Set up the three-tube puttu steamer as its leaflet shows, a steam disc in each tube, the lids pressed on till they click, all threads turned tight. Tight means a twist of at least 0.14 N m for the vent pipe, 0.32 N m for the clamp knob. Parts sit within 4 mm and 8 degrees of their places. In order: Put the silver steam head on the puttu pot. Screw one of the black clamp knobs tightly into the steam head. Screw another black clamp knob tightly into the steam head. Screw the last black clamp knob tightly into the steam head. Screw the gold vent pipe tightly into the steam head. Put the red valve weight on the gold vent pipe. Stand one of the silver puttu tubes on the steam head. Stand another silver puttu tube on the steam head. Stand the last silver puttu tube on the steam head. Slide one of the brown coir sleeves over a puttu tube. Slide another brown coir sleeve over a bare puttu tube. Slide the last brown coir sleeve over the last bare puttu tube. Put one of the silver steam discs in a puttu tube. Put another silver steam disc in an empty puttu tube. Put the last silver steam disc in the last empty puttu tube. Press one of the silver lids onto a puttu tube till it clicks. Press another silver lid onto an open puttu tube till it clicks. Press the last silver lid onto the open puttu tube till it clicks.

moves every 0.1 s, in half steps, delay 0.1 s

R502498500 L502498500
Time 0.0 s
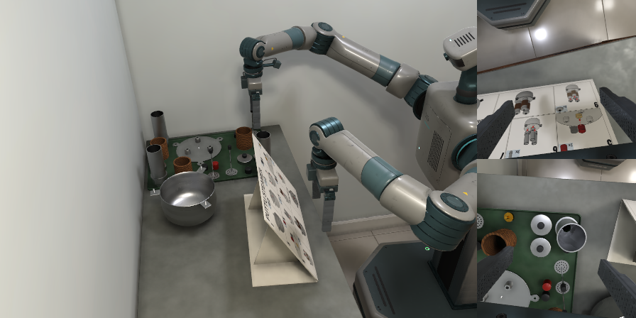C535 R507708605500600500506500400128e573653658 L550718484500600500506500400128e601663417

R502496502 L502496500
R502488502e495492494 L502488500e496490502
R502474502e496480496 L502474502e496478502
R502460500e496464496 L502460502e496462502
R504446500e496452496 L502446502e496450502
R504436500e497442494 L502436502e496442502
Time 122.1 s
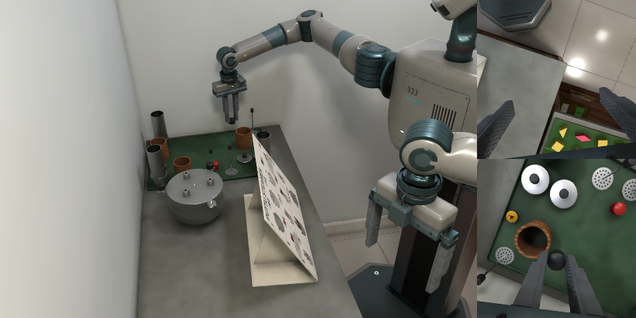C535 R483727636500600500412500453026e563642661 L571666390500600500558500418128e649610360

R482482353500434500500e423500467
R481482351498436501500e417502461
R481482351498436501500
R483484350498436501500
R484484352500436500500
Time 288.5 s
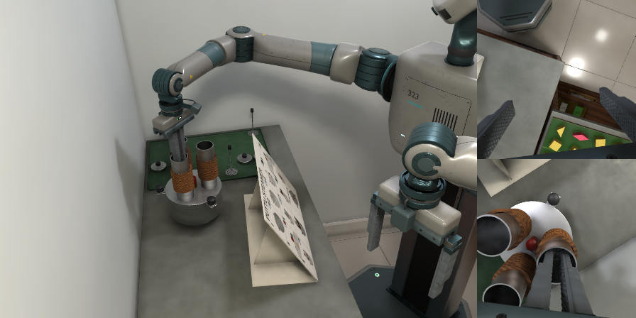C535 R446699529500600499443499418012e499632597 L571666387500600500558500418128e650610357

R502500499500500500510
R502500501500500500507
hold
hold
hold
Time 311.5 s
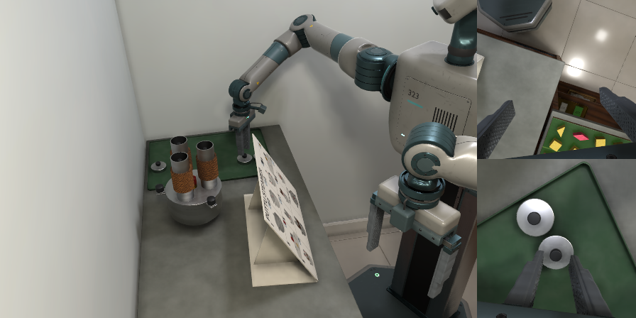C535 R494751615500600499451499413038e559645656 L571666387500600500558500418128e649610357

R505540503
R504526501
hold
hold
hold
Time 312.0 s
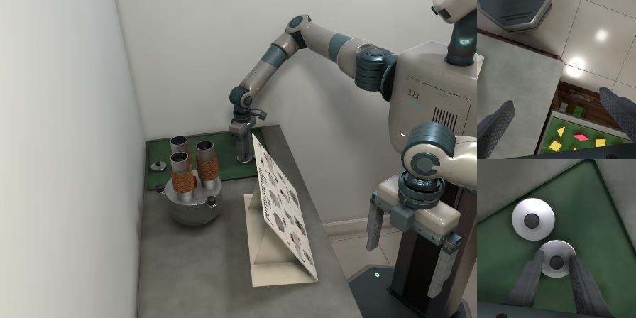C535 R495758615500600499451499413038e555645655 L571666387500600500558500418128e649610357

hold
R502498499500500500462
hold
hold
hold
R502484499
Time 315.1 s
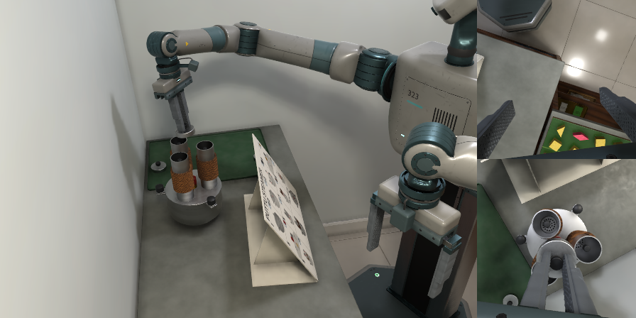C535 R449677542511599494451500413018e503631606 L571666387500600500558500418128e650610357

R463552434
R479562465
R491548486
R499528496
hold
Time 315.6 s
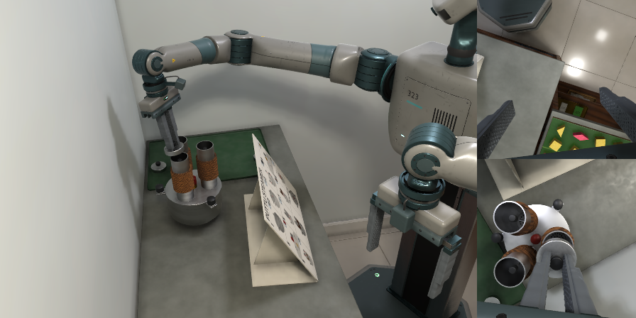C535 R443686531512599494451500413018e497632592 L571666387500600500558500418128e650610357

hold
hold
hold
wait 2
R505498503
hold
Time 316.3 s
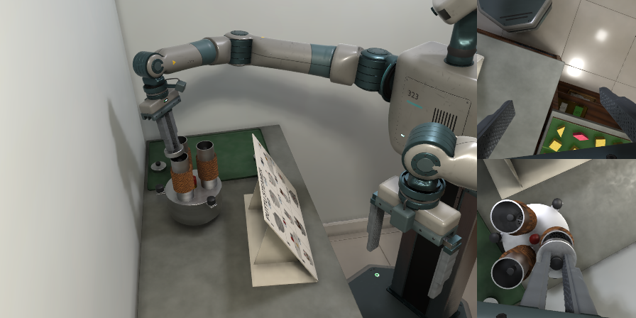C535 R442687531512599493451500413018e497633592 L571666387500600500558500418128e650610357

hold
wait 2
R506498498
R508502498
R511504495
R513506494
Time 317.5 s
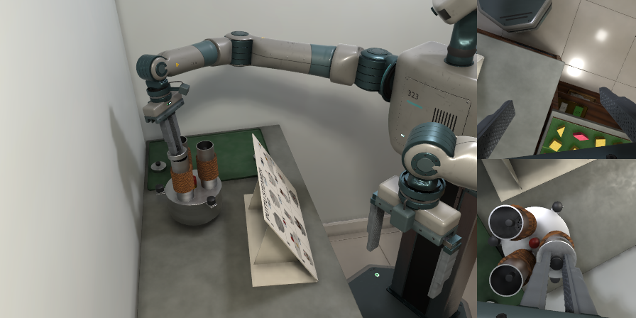C535 R445689530512599494451500413018e497634594 L571666387500600500558500418128e650610357

R511500495
R511502496
R508504498501500504500
R506504498503500510500
R504504499506500513500
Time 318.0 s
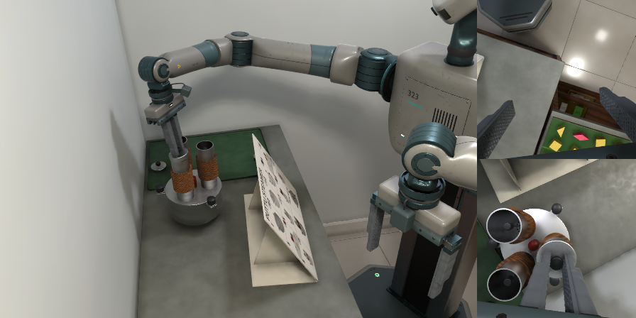C535 R446690529512599494451500413018e497635594 L571666387500600500558500418128e650610357

R504504501507500515500
R504504501509500514500
R504504501508500512500
R504506499505500511500
R502508499
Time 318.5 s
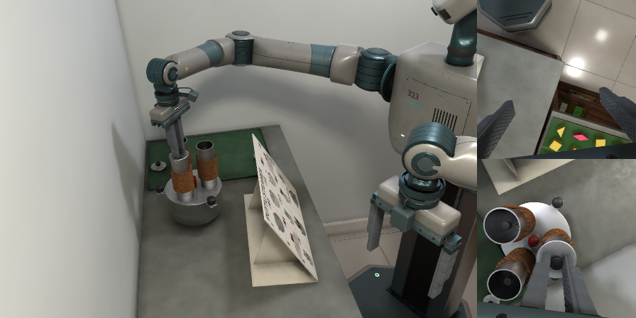C535 R446692529503600498451500413018e498635596 L571666387500600500558500418128e650610357

R502512499
R502512501
R502514501
R502520501e499498496
R502524501e499500496
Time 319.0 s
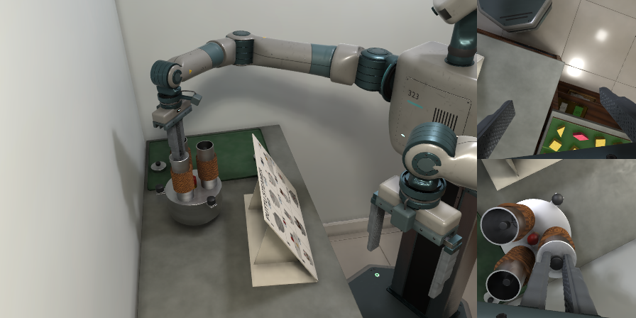C535 R446693529499600499451499413018e498635597 L571666387500600500558500418128e650610357

R502528501e496506493
R502532501
R502536501
R498500501500500500500
R501500502
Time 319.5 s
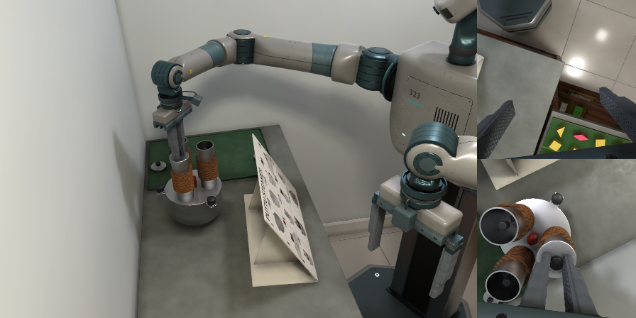C535 R446693529499600499451499413018e498634597 L571666387500600500558500418128e649609357

R501500502499500498500
hold
R502500501500500500500
hold
R502500499500500500516
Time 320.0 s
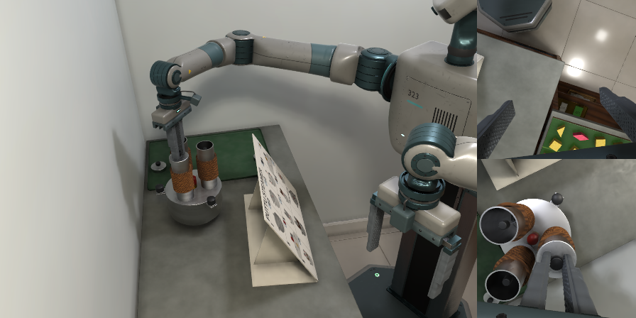C535 R446693529500600499451499413018e498634597 L571666387500600500558500418128e650610357

R504500501
R504500501502500499500
R504484501
R504460501
R515432514
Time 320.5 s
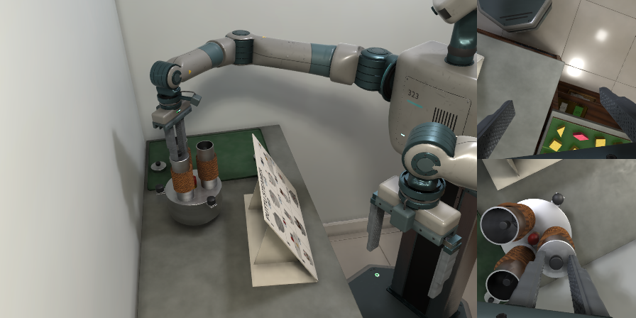C535 R446693529500600500451500413034e498634596 L571666387500600500558500418128e650609357

R532414536
R554430565
R570464591500500500504
R581506607
R583534613
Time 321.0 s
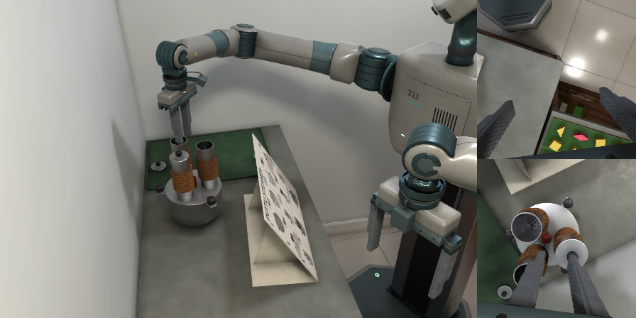C535 R452681537499600500451500413034e502631604 L571666387500600500558500418128e650609357

R585552612
R584562608
R583566606
R583566606
R583566606
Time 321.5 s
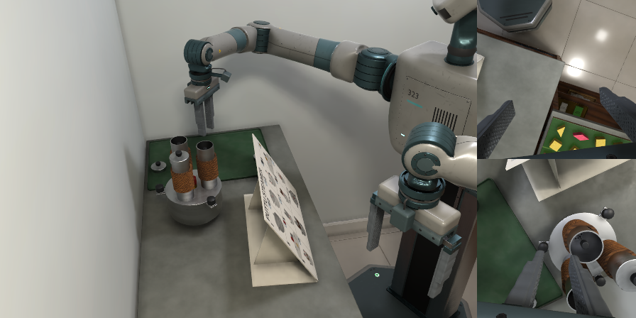C535 R468690558499600500451499413038e517637627 L571666387500600500558500418128e650609357

R583566606
R581566607e606518585
R581564607e610520579 Le496504499
R581564607
R582564604
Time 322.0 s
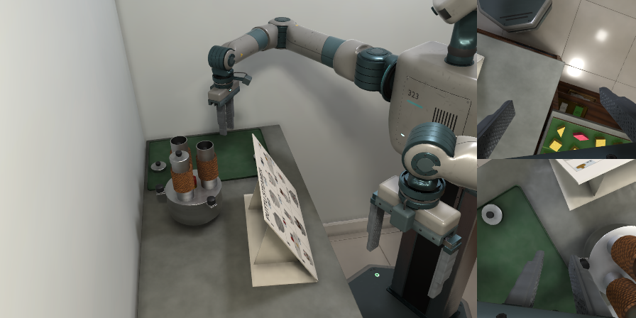C535 R483704579499600500451500413038e537641645 L571666387500600500558500418128e650610357

R582568604
R582570602e618510551
R579576599e617506546
R574584597e609508535 Le496502501
R569594590e594504528
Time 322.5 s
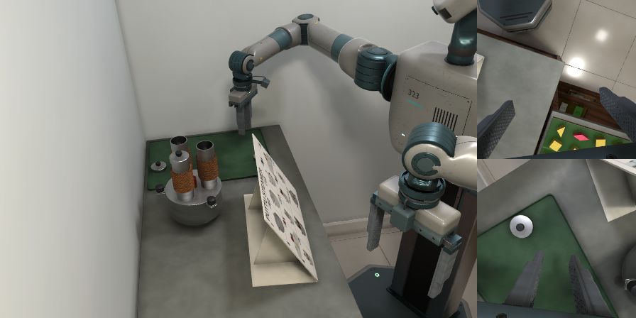C535 R498718600500600500451500413038e561644657 L571666387500600500558500418128e649610357

R561604582e577504520 Le498502499
R552614566e552508511
R541618550e525506505
R528606531e504510501 Le501492502
R517586520e491508499
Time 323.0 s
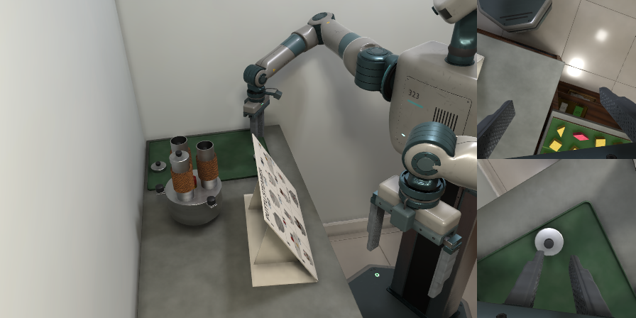C535 R510739615500600500451500413038e576645661 L571666387500600500558500418128e649610357

R509554508e489508497
R506528505
hold
R502502499
hold
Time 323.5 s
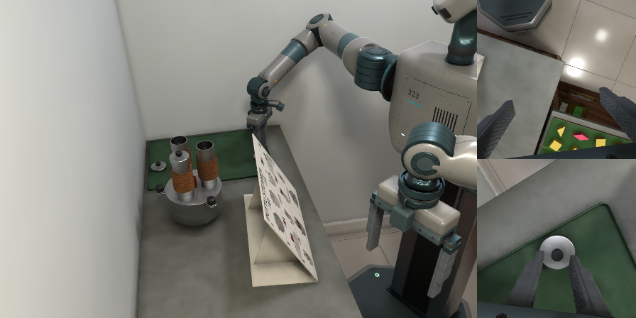C535 R512751618500600500451500413038e575646661 L570666387500600500558500418128e649609357

hold
R502498499
hold
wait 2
R501514498
R503530497
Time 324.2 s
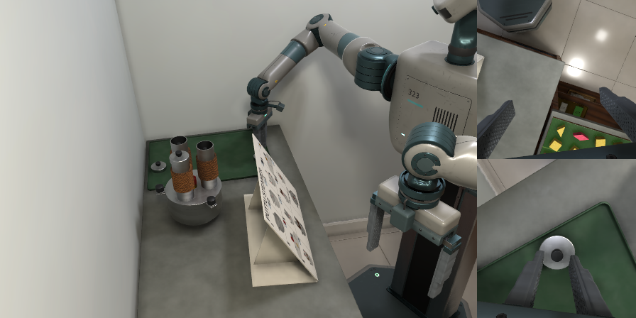C535 R511751618500600500451500413038e575646661 L571666387500600500558500418128e649609357

R503538497
R506536498
R504524499
hold
hold
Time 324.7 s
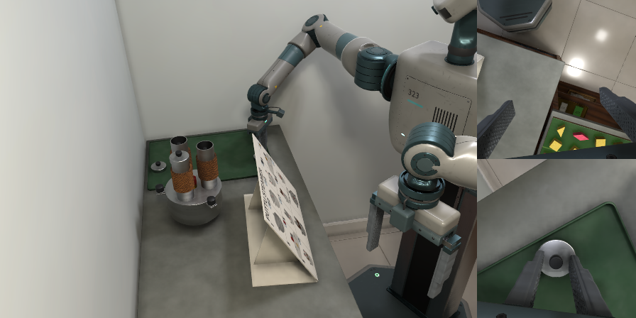C535 R512757617500600500451500413038e571647660 L571666387500600500558500418128e649609357

hold
hold
R502498499500500500462
hold
hold
hold
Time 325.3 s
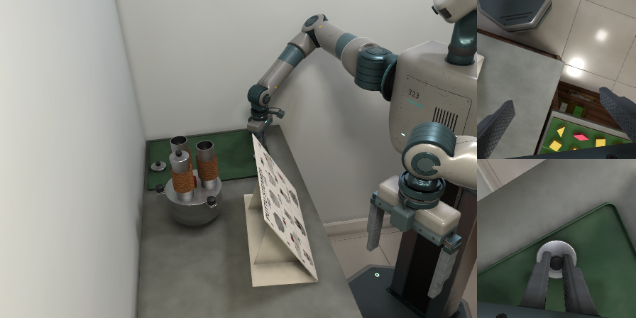C535 R512758617500600500451500413018e571647660 L571666387500600500558500418128e649609357

R502484499e507502502
R502464499e518500505
R493434490e516500504
R476408476498500499500e498494499
R456394459e473490494
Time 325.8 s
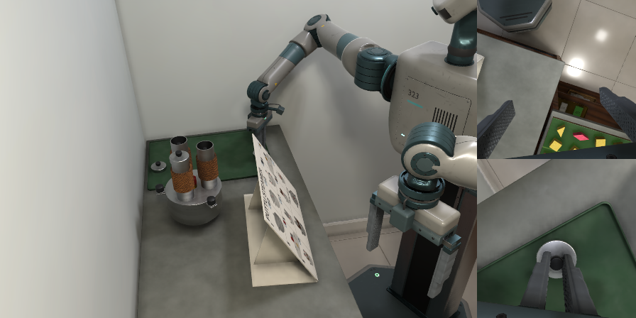C535 R511752616500600500451500413018e573647661 L571666388500600500558500418128e649609357

R439392444497498497500e445494485
R427396432498498494500e422498478
R419402427
R416406425498500494500
R416408425
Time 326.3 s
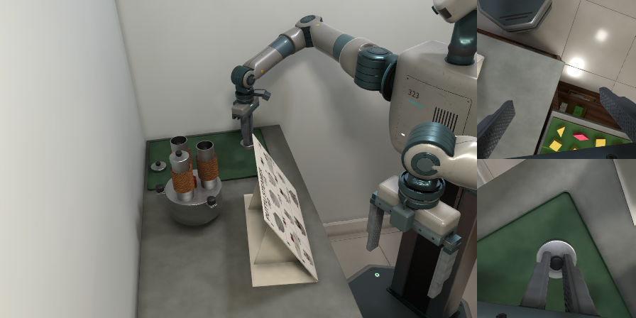C535 R498732605503600498452500412018e564646658 L570666387500600500558500418128e649609357

R418408423497500497500
R418408423497500497500
R416408423497500497500
R416408423
R416408423499500496500
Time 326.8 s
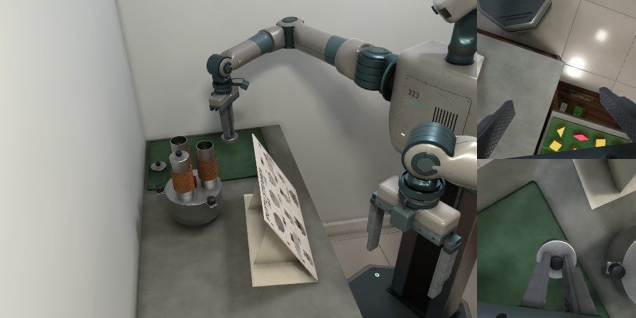C535 R481714591506600496452500413018e544643649 L571666387500600500558500418128e650609357

R416408423
R415408421497500497500
R416408423497500497500
R418408423
R416408423499500498500e414460403
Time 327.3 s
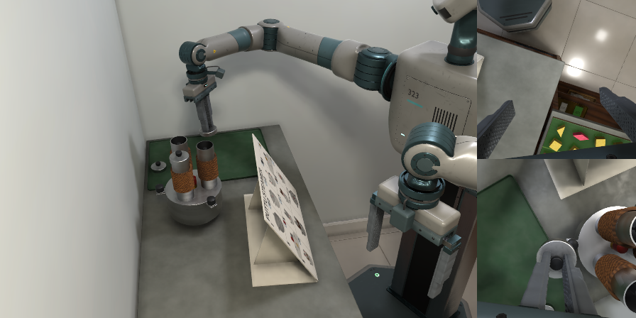C535 R464697576509599495451500413018e525639635 L571666387500600500558500418128e650609357

R415412421499500498500
R413416420499500498500
R416438423498500499500
R421474428498500499500
R439510444498500499500
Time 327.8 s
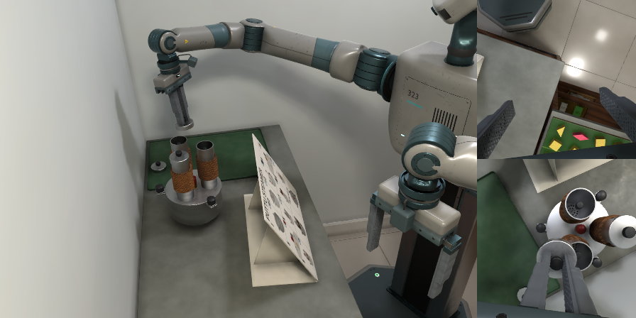C535 R446682560511599493452500413018e508631615 L571666387500600500558500418128e650609357

R462534466
R483536484
R497524497
hold
hold
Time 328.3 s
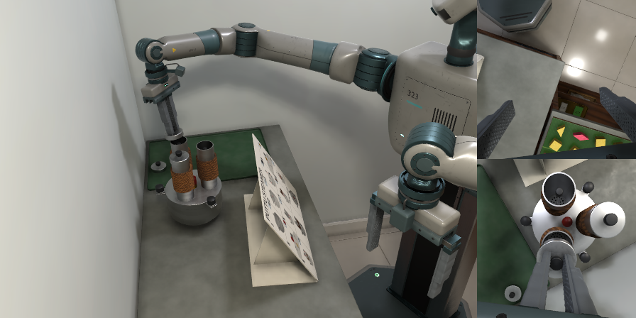C535 R439687555512599493451499413018e503631606 L571666388500600500558500418128e650609357

hold
hold
R506498498
R510502497
R511504496
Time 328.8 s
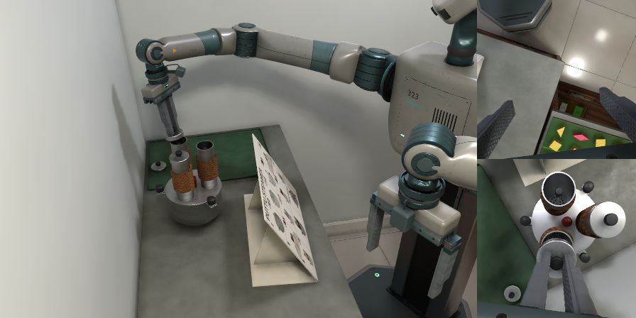C535 R439687554512599493452499413018e503632606 L571666387500600500558500418128e650609357

R513506494
R513506494
R513506494
R511506495
R509506495
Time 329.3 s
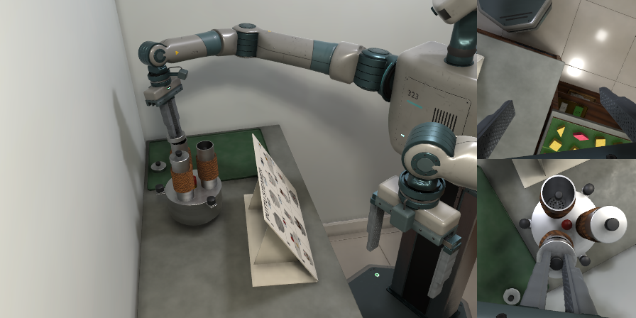C535 R441689553512599493452499413018e503632607 L571666387500600500558500418128e650609357

R511504495
R513500494
R511500496
R510502497502500501500
R506504498504500507500
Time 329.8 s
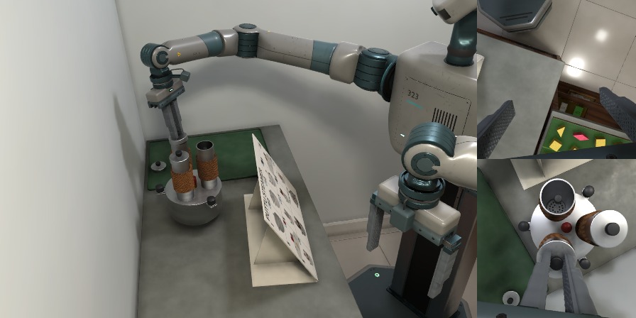C535 R443690553512599493451499413018e504633608 L571666387500600500558500418128e650609357

R506504498505500511500
R506504498507500515500
R504502499509500514500
R504504499508500512500
R502506499507500510500
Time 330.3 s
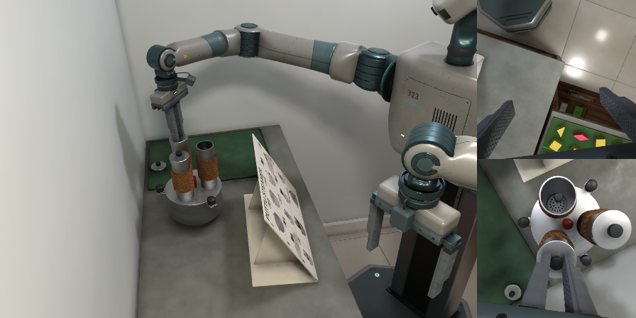C535 R443691552504600497452500413018e505633610 L571666387500600500558500418128e650609357

R504508499504500507500
R502510499
R504512499
R504512499
R504518499
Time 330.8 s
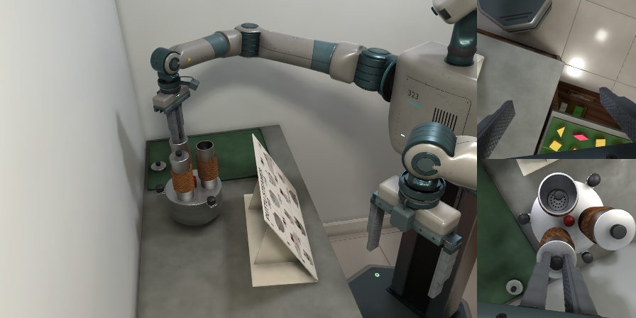C535 R443693552500600500451500413018e505634611 L571666387500600500558500418128e650609357

R502522499
R502526501
R502532501
R502534501
R500500500500500500500
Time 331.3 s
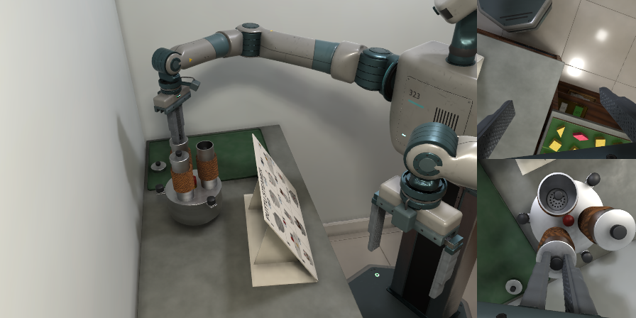C535 R443693552499600500451499413018e505634611 L571666387500600500558500418128e650609357

hold
hold
hold
hold
hold
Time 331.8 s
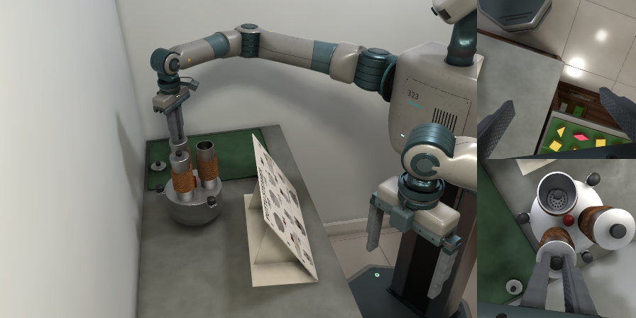C535 R443693552500600500451500413018e505634610 L570666387500600500558500418128e650609357

R502496499500500500500
R502496499
hold
hold
hold
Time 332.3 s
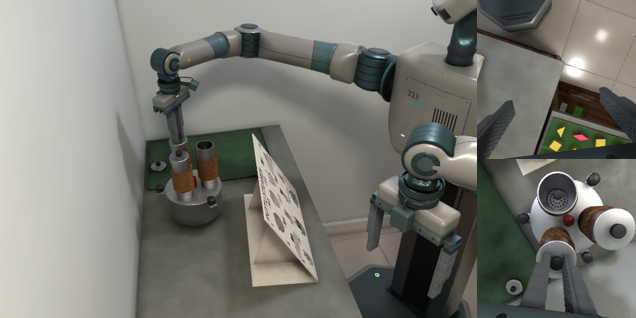C535 R443693552500600500451500413018e505634610 L570666387500600500558500418128e650609357

R504498501500500500516
hold
hold
hold
R502494499
R502474499
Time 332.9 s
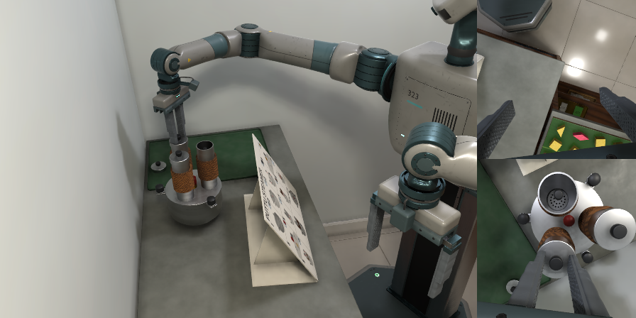C535 R443693552500600500451500413034e505634610 L571666387500600500558500418128e650609357

R496454501501498502500
R463442507499492502500
R427448514500486500500
R400486520500482500500
R397530519500480500504
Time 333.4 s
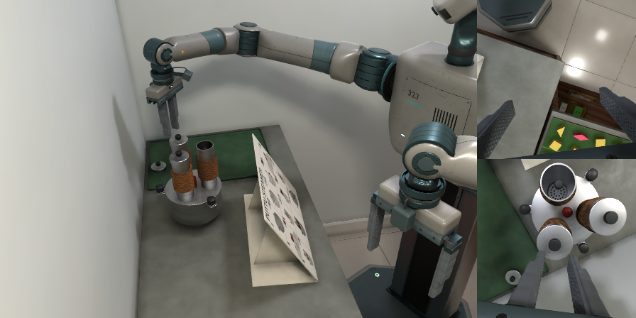C535 R436685554500600499455500411034e504632607 L571666387500600500558500418128e650609357

R417580517501478502500
R443612513501478502500
R469632507501478504500
R487640504501478504500
R496640501501478502500
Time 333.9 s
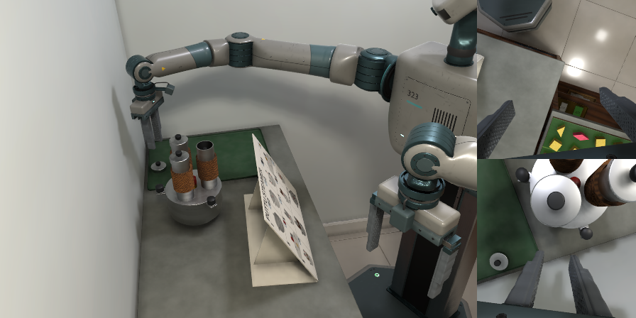C535 R422702556501600499469500405038e498636596 L571666387500600500558500418128e650609357

R502630499501480502500
R502606499501484502500
R504578499501488502500
R504544501
hold
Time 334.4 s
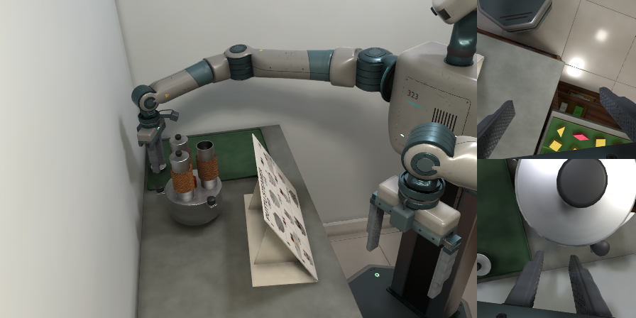C535 R422725556500600500480500402038e497646595 L570666387500600500558500418128e650609357

hold
hold
R502498499
Re497494490
hold
hold
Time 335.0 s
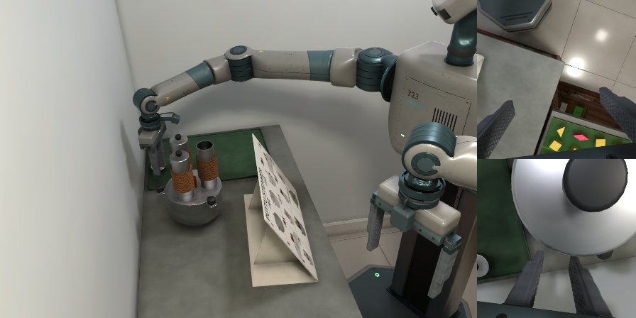C535 R422727557500600500481500402038e498647595 L571666387500600500558500418128e650609357

hold
hold
B498497500
B494488500
B487475500
